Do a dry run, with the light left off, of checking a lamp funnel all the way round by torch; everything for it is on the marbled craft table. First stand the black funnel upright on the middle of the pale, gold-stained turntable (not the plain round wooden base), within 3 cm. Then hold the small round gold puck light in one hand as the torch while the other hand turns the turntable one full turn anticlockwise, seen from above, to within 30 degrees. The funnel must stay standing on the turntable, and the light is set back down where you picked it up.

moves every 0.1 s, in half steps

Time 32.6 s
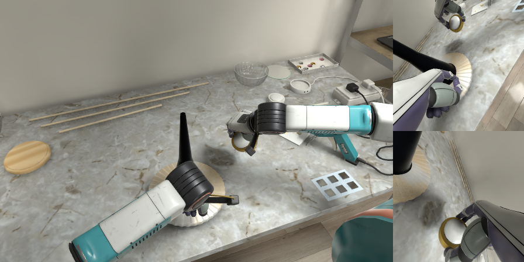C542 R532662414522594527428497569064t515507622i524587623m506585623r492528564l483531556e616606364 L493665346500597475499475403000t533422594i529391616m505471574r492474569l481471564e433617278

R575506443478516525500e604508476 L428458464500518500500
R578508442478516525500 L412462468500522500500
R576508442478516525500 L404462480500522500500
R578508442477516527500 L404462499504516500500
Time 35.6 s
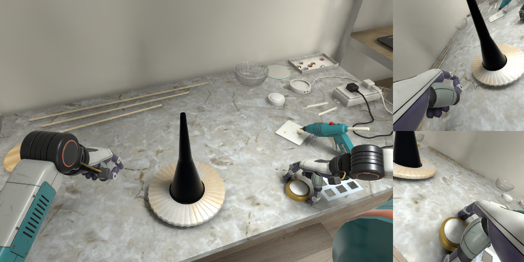C542 R572682382477597487452500587090t515495622i524601620m506599623r492530572l482531564e668615335 L439643358498600491481491402000t533422594i529390616m505471574r492474569l481471564e427607259

R500496500i500499500r500501503l500501504
R500478500r499501503l500501502
R502456501r499501503l500501502
R503444499l500501502
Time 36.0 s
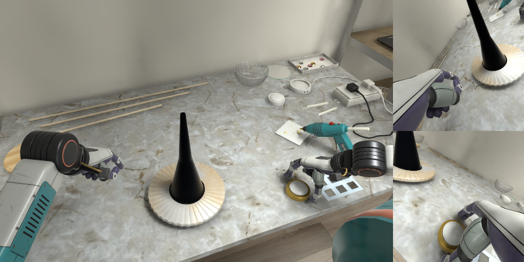C542 R572677383477597487452500588090t515495622i524600620m506600623r491531576l482532568e669613335 L439643358498600491481491402000t533422594i529390616m505471574r492474569l481471564e427607259

R504438500r500500502
R511434500l501500502
R521432498
R530426500
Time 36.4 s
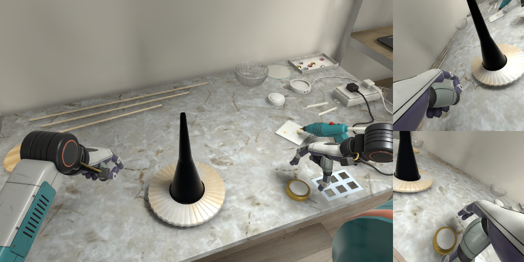C542 R574665383477597487452500588090t515495622i524600620m506600623r491531578l482532570e672608332 L439643358498600491481491402000t533422594i529390616m505471574r492474569l481471564e427607259

R539426500
R533440499
R522460499
R511480500
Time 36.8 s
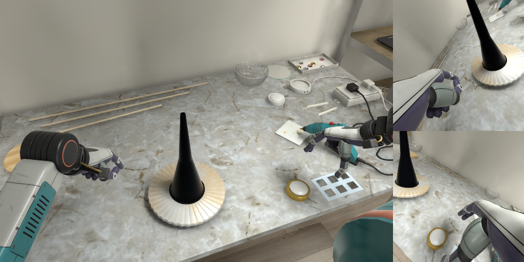C542 R581650383477597487452500588090t515495622i524600620m506600623r491531579l482532570e676604326 L439643358498600491481491402000t533422594i529390616m505471574r492474569l481471564e427607259

hold
hold
hold
hold
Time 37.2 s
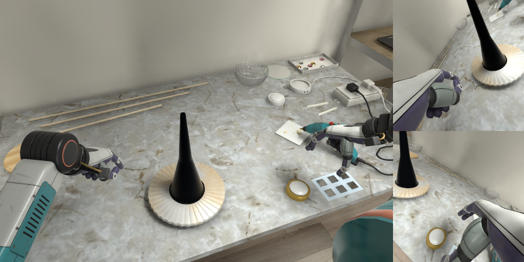C542 R581650383477597487452500587090t515495622i524600620m506600623r491531579l482532570e676604326 L439643358498600491481491402000t533422594i529390616m505471574r492474569l481471564e427607259

hold
hold
hold
hold
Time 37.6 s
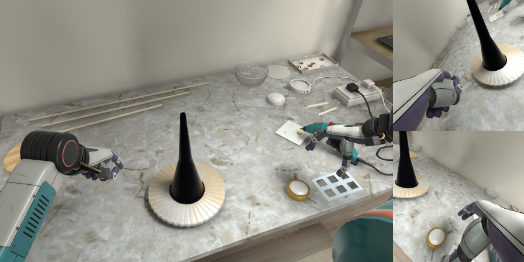C542 R581650383477597487452500587090t515495622i524600620m506600623r491531579l482532570e676604326 L439643358498600491481491402000t533422594i529390616m505471574r492474569l481471564e427607259

hold
hold
hold
hold
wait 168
done
